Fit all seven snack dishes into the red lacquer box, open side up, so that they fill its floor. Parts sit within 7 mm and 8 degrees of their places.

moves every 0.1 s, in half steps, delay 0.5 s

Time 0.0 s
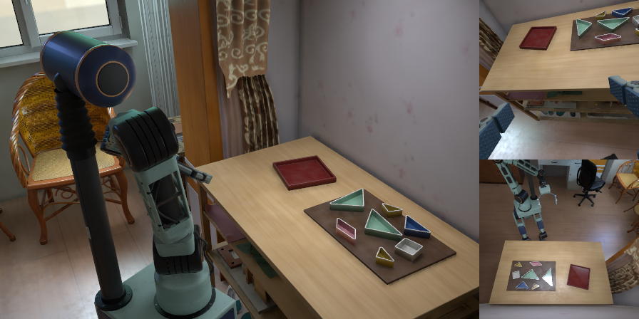C528 R463667551554562557569506428138e460589438

hold
B500501500
B502504500
B504507500
B506511500
B507514500
B509518500
B511521500
B512524500
B513527500
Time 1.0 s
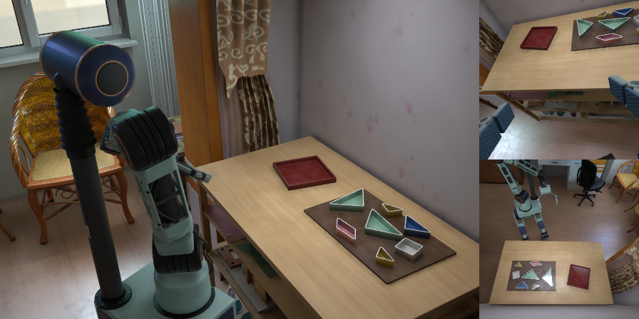C528 R462667552554562557569506428138e459589440

B515530500
B516532500
B517533500
B518535500
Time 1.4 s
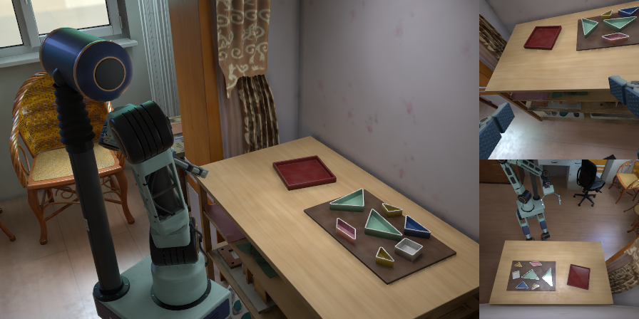C528 R459667560554562557569506428138e456589447

B519537500
B519538500
B520539500
B520539500
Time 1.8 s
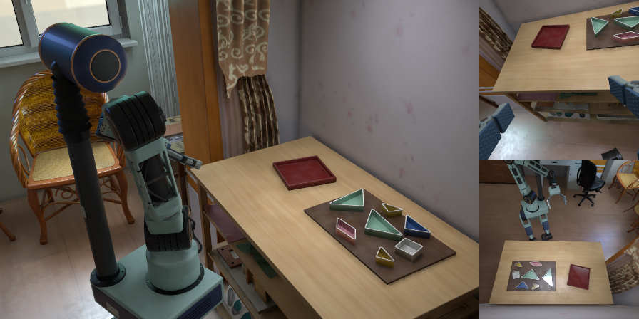C528 R453667573554562557569506428138e451589460

B520539499
B520539499
B519538500
B518537500
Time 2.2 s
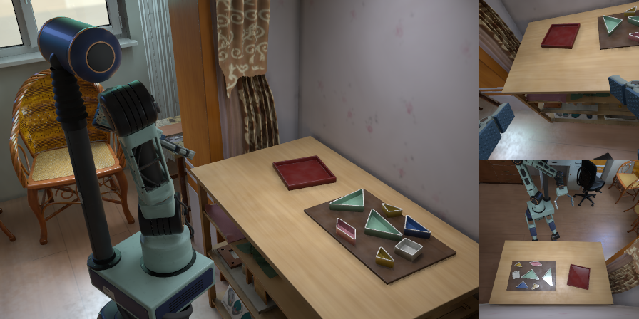C528 R447667590554562557569506428138e444589477

B518536500
B517534500
B517533500
B516530500
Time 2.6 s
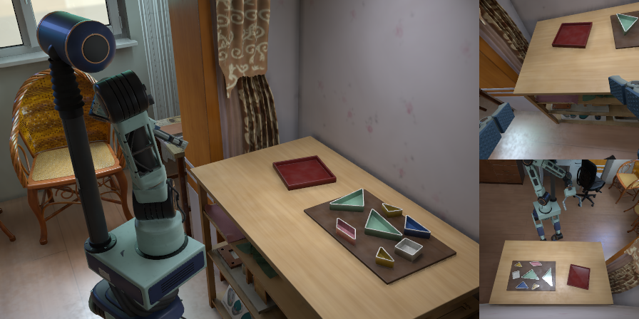C528 R440667607554562557569506428138e437589494

B514528500
B512525500
B511522500
B510518500
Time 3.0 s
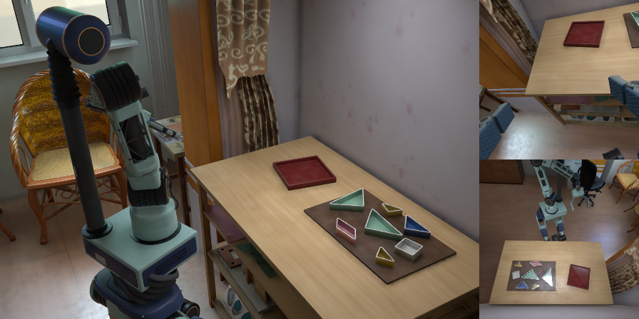C528 R433667623554562557569506428138e430589511

B508515500
B506512500
B504509500
B502505500
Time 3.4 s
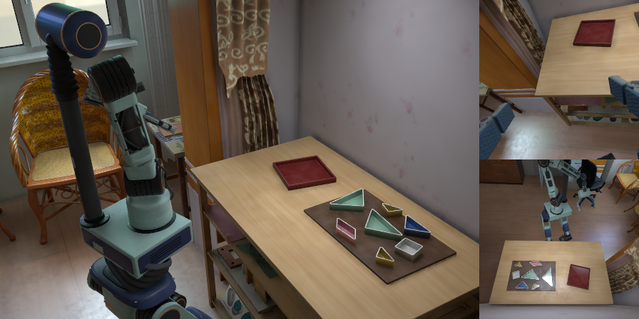C528 R428667636554562557569506428138e425589523

hold
hold
hold
hold
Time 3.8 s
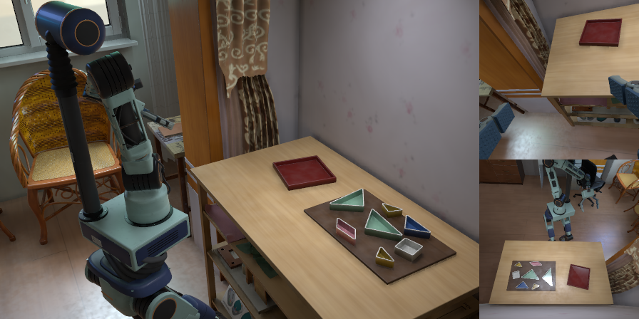C528 R425667643554562557569506428138e422589530

hold
Re512498507
Re521496513
Re521494513
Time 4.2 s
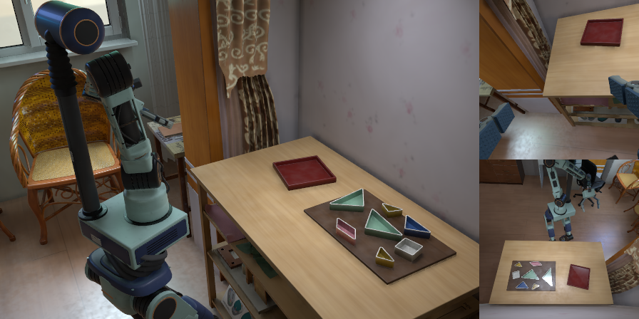C528 R424667644554562557569506428138e421589532

R516506497498504504460
R543514491491510507460
R571522487487516513460
R589530482485520517460
R600534481483522519460
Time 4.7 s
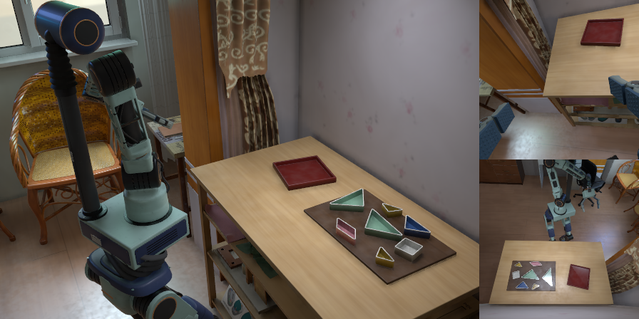C528 R424667644554562557569506428138e424588533

R604534479485522519460
R604534479487524517460
R602534479489524515460
R604536479491524513465
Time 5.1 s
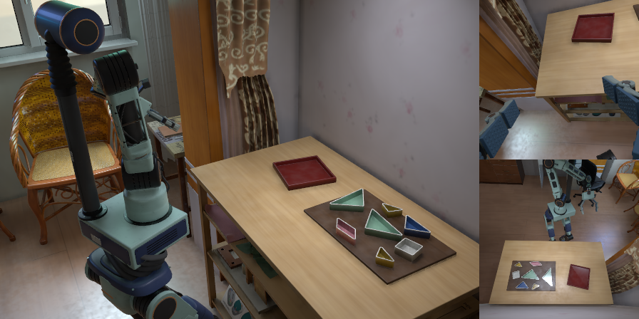C528 R433669643554568550564506423119e425588533

R602536479493524510500
R602536477496524506500
R604538479498526502500
R604538479498526498500
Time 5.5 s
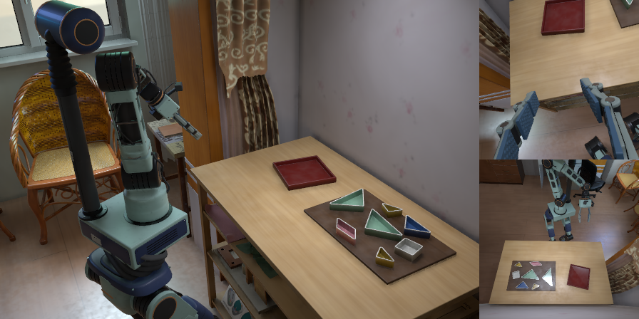C528 R455677639550581532549505413061e425588535

R604538479498524494500
R602538477501524492500
R604538477501526488500
R606538479499526484500
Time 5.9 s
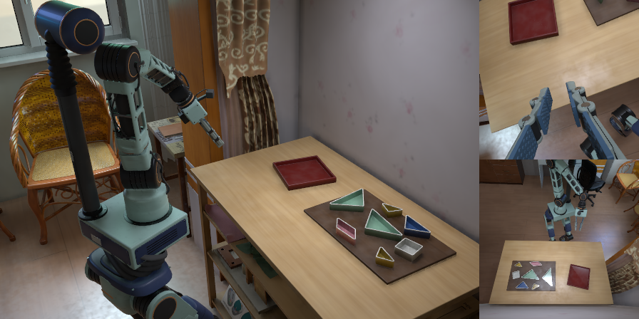C528 R478685634547586519532503405026e425585545

R606540481499526482500
R602540481499526480500
R604540479498526476500
R604540481497522478500
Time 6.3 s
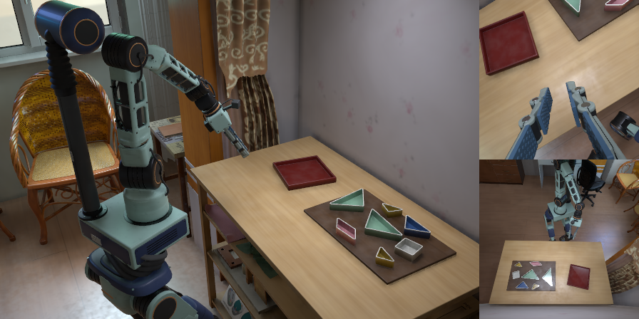C528 R500693629551586509514502401026e426583562

R603540483497516482500e537550609
R604538481499510488500e542554595
R602538481500504494500e551552572
R602538479e563552552
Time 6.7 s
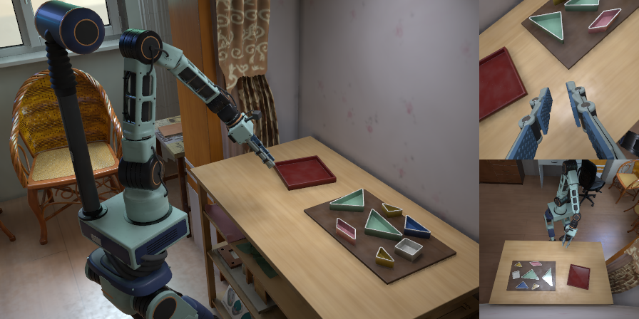C528 R523702624561580497495501400026e433586583

R604538479
R602536481
R600536481
R593536482
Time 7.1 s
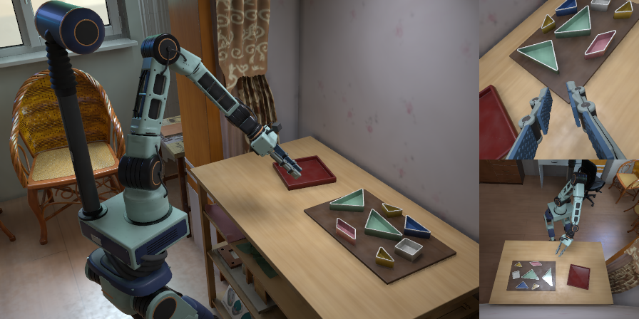C528 R545711619569572487481499402026e442596605

R579530487
R553520494
R522508501
hold
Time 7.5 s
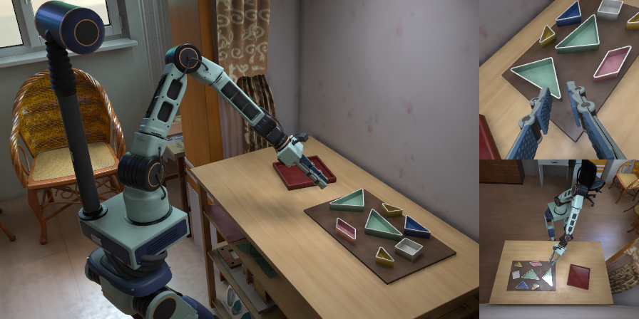C528 R567719614569571486480500402026e458607613

R500498504
hold
R510514503
R524536506
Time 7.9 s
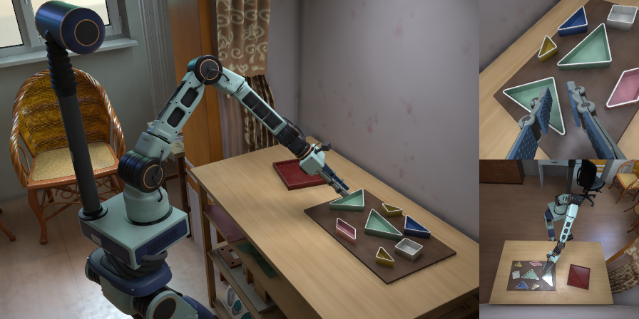C528 R584725610569571486481500402026e472615611

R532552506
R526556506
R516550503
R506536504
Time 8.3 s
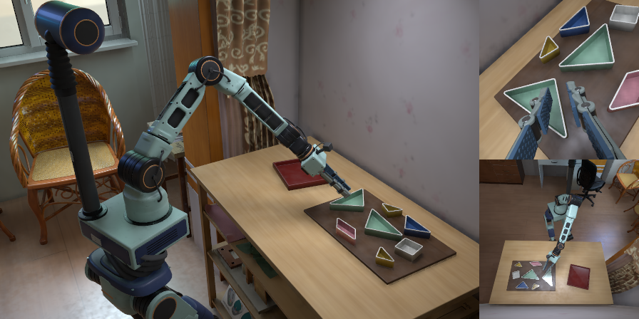C528 R584725610569571487481500402026e472615612

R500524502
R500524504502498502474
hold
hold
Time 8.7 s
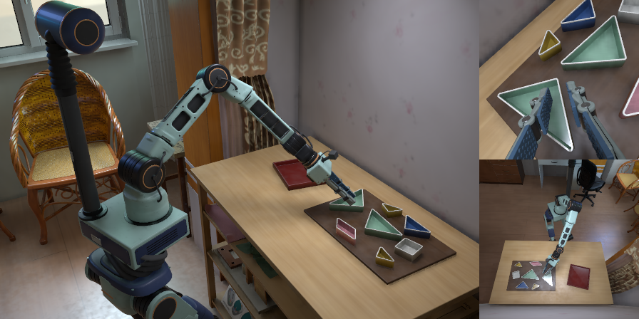C528 R590735611569571487481500402026e478625616

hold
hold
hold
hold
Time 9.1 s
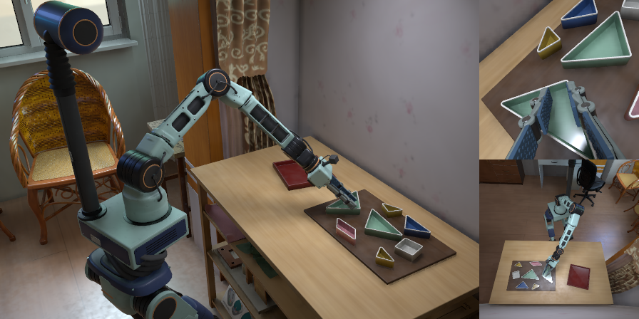C528 R591737611570570486481500402026e477630621

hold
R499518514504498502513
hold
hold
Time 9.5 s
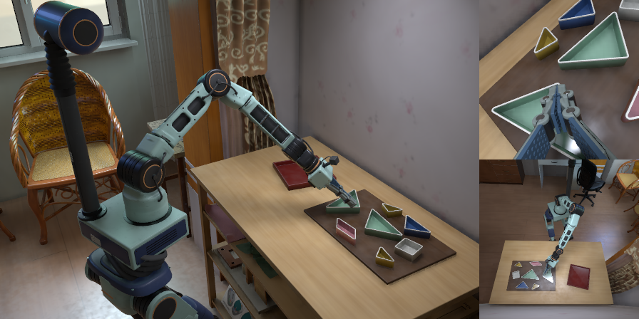C528 R591738610570570486481499402000e477630621

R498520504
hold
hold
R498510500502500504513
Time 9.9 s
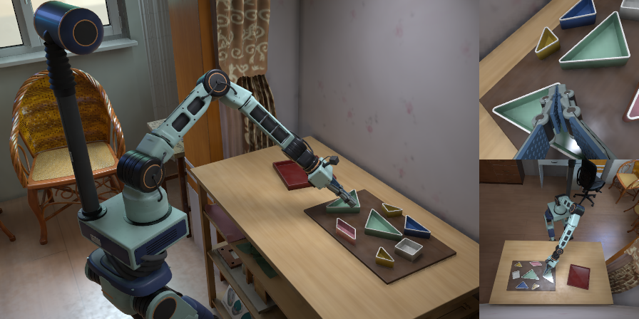C528 R591738611570570487481500402003e477630622

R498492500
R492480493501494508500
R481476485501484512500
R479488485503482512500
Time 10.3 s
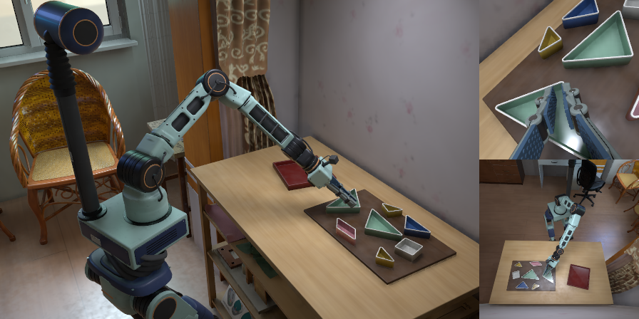C528 R591737612571570487481500402013e476631623

R485520491503484512500
R492538495501488508500
R498536496
R498522504
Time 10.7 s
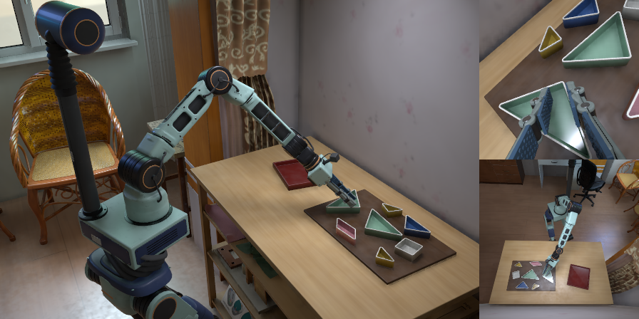C528 R590735611568572489485500401026e478625616

hold
hold
R500500500500500500474
hold
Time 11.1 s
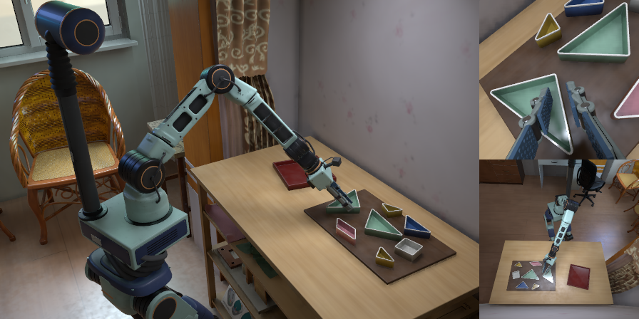C528 R587739608564577497495501400026e480622610

hold
hold
hold
hold
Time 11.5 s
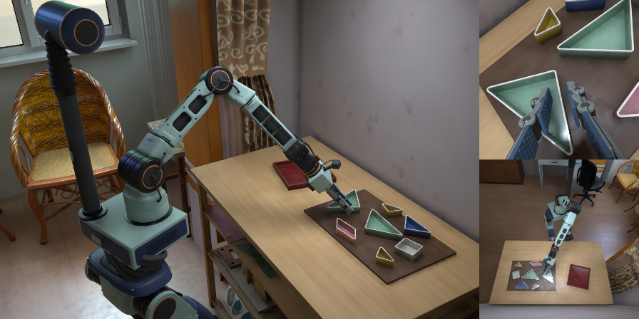C528 R587740609564577497495501400026e479625615

hold
hold
hold
hold
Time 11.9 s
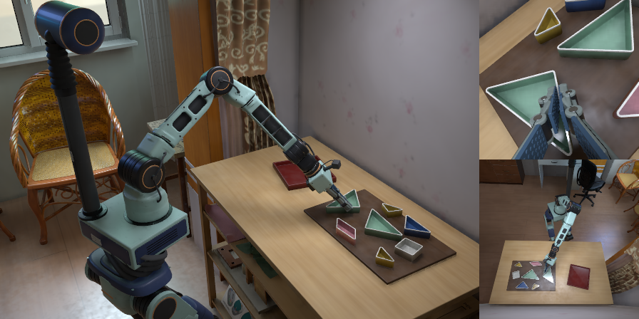C528 R587740609564577497495501400003e479625615

R500476500
R498448506500498500500
R486430523500490500500
R473436544502480500500
R463458566502472500500
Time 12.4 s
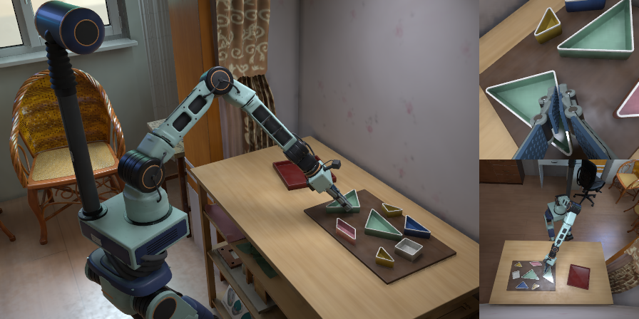C528 R587740609564577497495501400002e479625615

R459484571500466500500e457488541
R461496570500466500500e449506573
R461496574500466500500e455510565
R457500573500466500500e469504538
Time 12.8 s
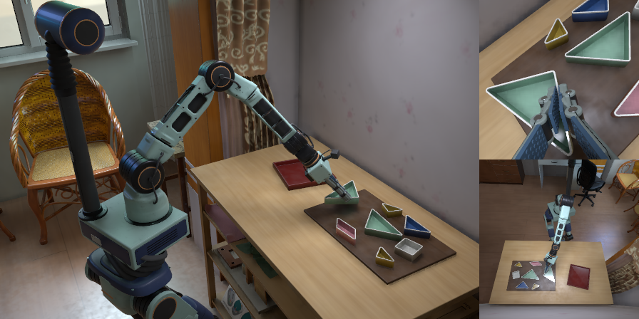C528 R585730612564577500500500400002e481615601

R461500572502464500500e478502523
R461500572500464500500e485502513
R459500573500464500500
R459500573502464500500
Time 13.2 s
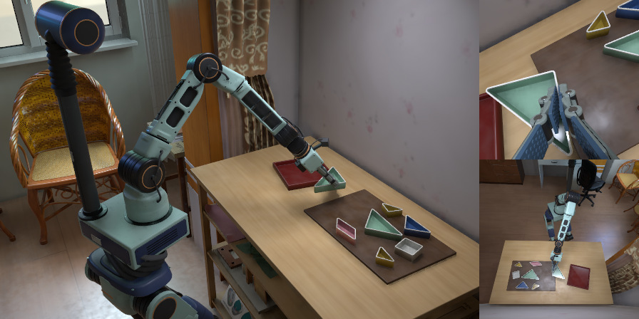C528 R576726628562577516525501403002e472611607

R461500572502464500500
R463500574500464500500
R461500576500464500500
R461506574502464500500
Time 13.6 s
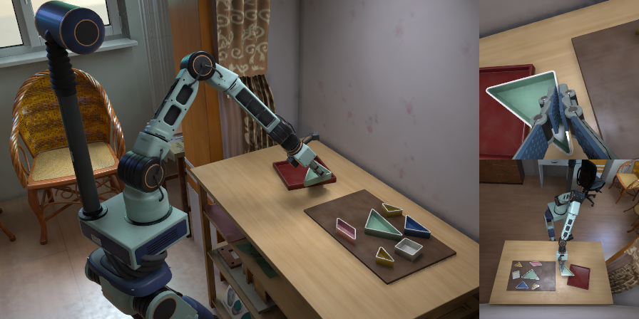C528 R568726643556577532549500413002e466612613

R463512570502466500500
R472522556502474502500
R477528543502482502500
R489522519500490500500
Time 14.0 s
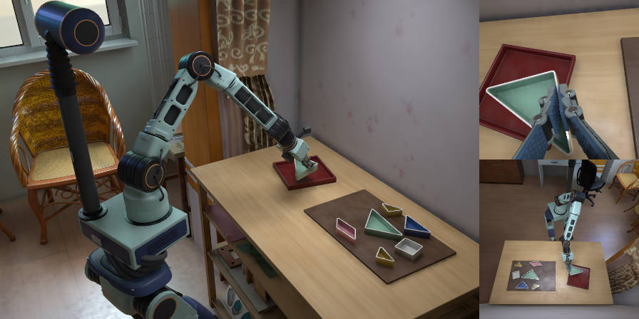C528 R559726659545577545571500430002e465612614

hold
hold
R500498500
R500500500502500500500
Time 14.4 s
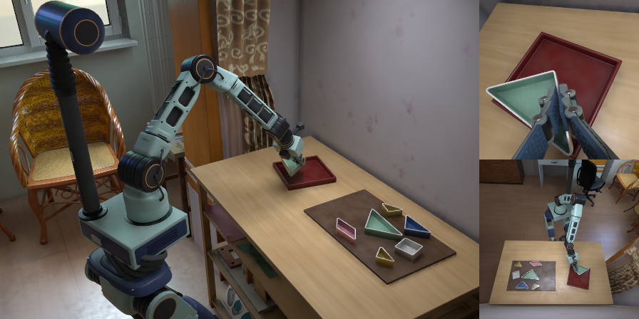C528 R552730673533577554585501447002e466615617

R498506500
R498514500502498502500
R498520500
R500524498
R500526498
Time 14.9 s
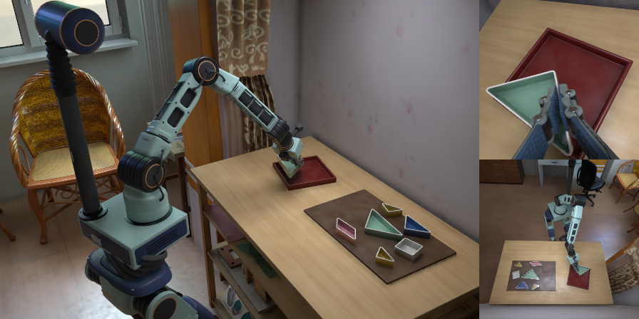C528 R551732674532577555586500449002e468617618

R500524500
R500520500
R500518500
R500510500
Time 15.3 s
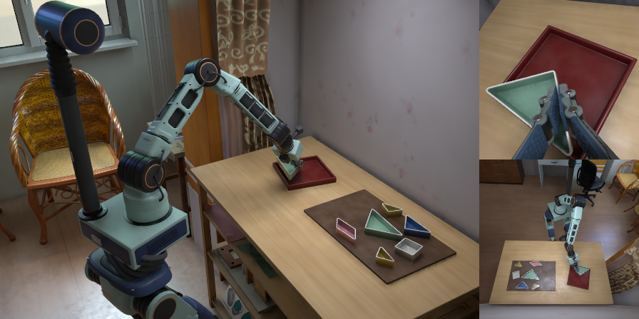C528 R551735674531576557587501450002e469619618

hold
hold
R500502500500500500510
R500502500500500500507
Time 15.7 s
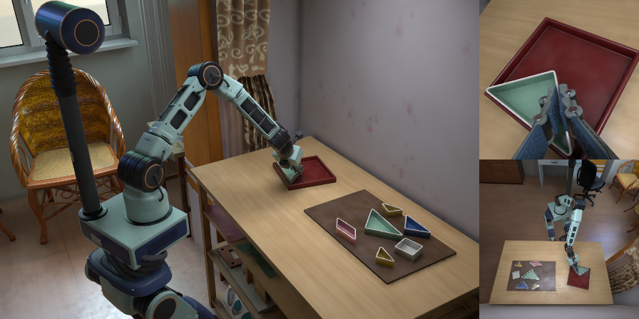C528 R551740674531576557587501450002e471622620

hold
hold
hold
hold
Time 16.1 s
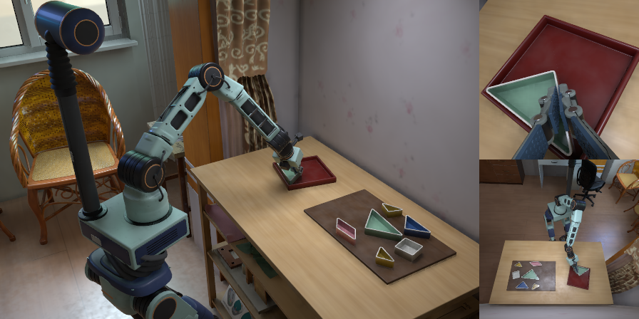C528 R551741674531576557587501450002e471623620

R500472498500502500500
R503442492500506500513
R512430471500516500500
R524438447500528500500
R533456428500534498500
R537476420500536498500
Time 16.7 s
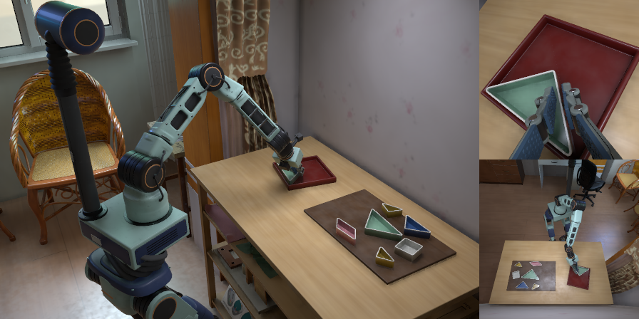C528 R551741674531576557587501450013e471623620

R542492413500536500500
R540500413500536500500
R540504411500538500500
R542504413500538498500
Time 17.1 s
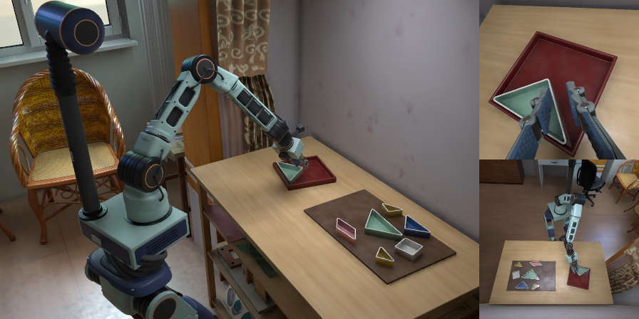C528 R553729668538576552580501440026e466614615

R542506413498538498500
R540504416498536500500
R542504413498536500500
R544504413500536498500
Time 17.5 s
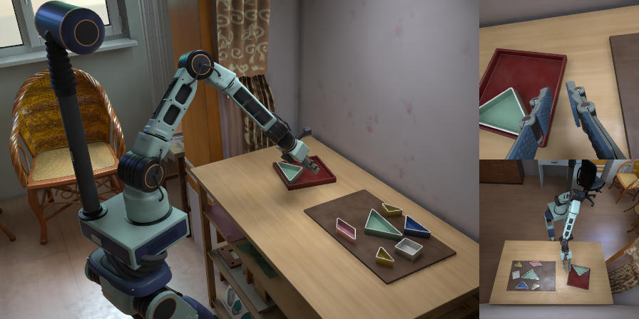C528 R562725650551576541561501421026e465610612

R544504413500538498500
R542504415498538498500
R542504415498536500500
R544502415500536500500
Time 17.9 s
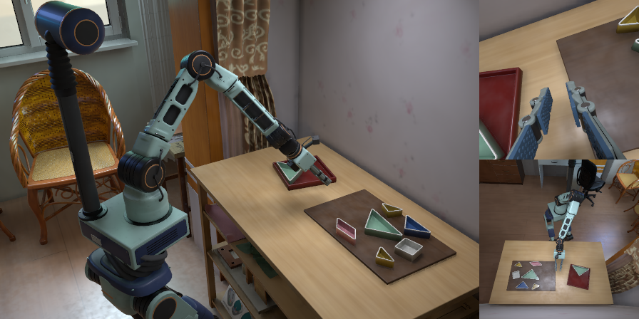C528 R571726631561576525537501407026e467611611

R544502413500536498500
R544504415498538498500
R544506419498536500500
R544504417500536500500
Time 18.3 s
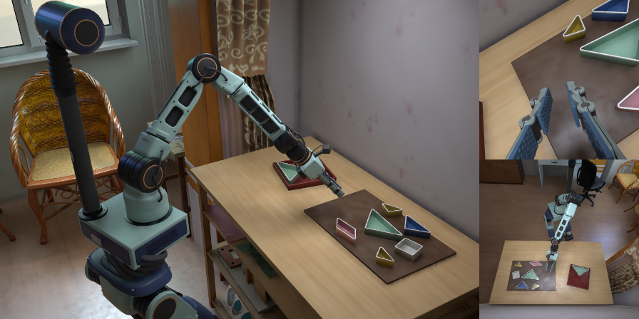C528 R580727612566575508511501401026e471613610

R537502424500530498500
R530502444498524498500
R518500471498514500500
R507500490500504500500
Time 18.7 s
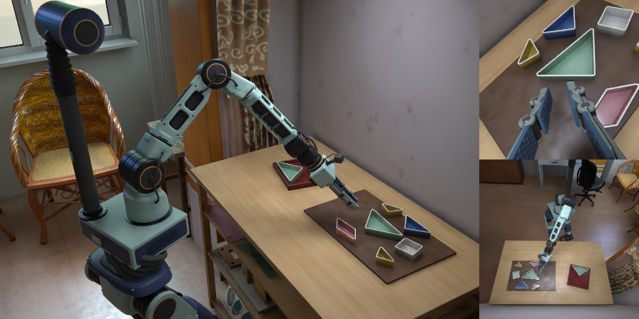C528 R589728594565575489483500401026e480616603

hold
hold
hold
R500500500
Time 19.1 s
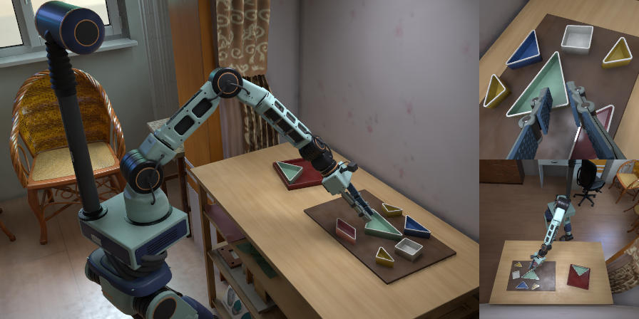C528 R598729578561575474461500408026e488620595

R510508495
R527522488
R533536484
R523542490
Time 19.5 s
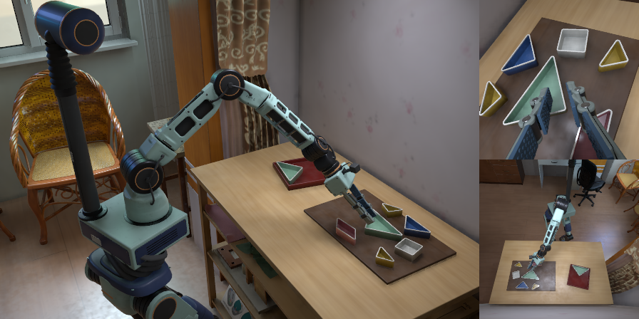C528 R598729577561575473459500409026e489620594

R512538497
R504530498500498498500
R502518500
R498508500
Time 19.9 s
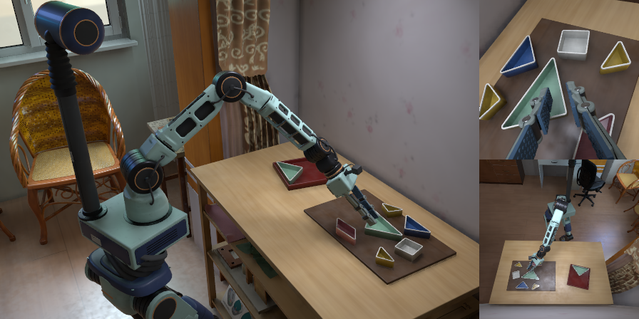C528 R601731576561574473459500409026e491622593

hold
hold
R500500500500500500474
hold
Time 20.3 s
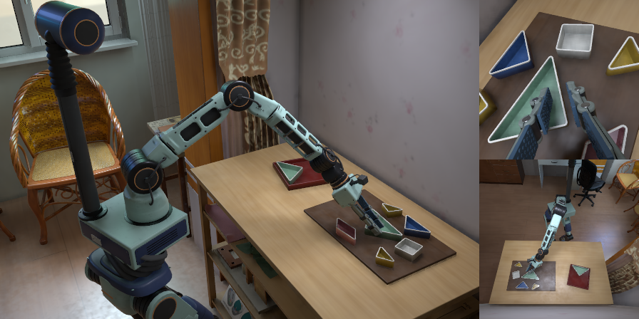C528 R605739574561574473460500408026e496629594

hold
hold
hold
hold
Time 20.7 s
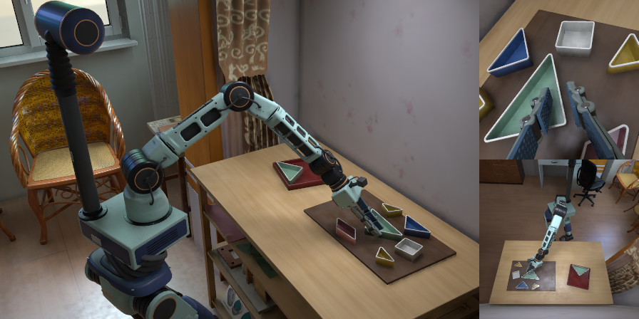C528 R604740574562574474460500408026e496630595

hold
hold
hold
hold
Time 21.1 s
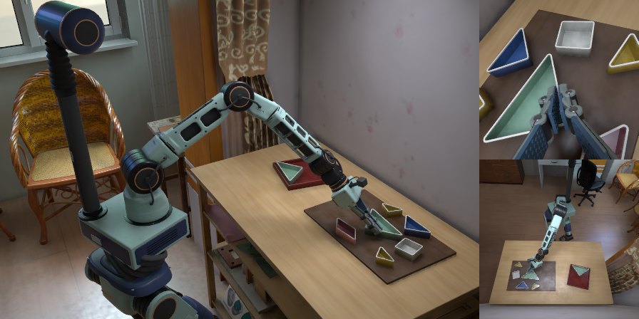C528 R604740574562574474460500408003e496630595

R500468502
R497438508500498500500
R488428535500490500500
R474440564500480500500
R464464592500470500500
R461484604502464500500
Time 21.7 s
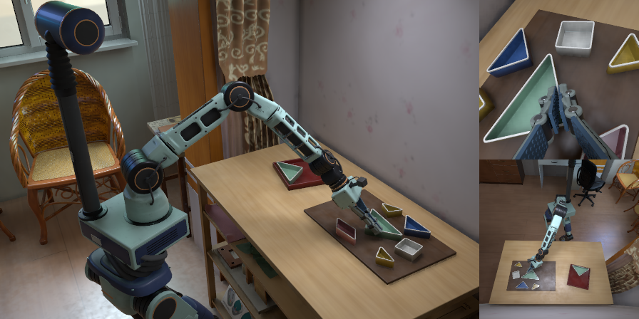C528 R604740574562574474460501408002e496630595

R461498608502462500500
R459500607500462500500
R459500607500462500500
R461500608500460500500
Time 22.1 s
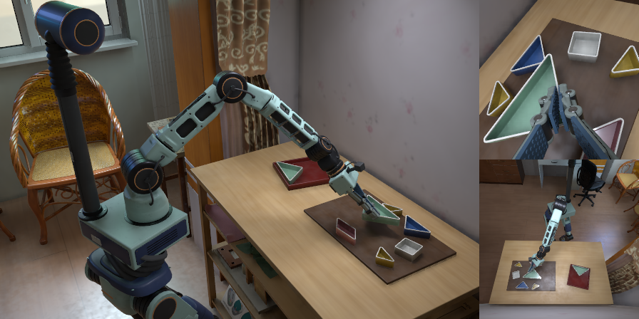C528 R602727581563574478467500406002e489620592

R461500606500462500500
R459500607502462502500
R461500608500462500500
R463500606502460500500
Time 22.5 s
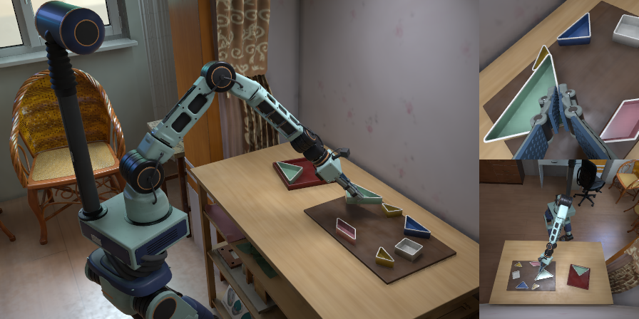C528 R593725604567574497494500400002e481615599

R460500612502460500500e507498490
R465498608502462500500e515498481
R465498606500462500500e521504481
R463500608502460500500e521512487
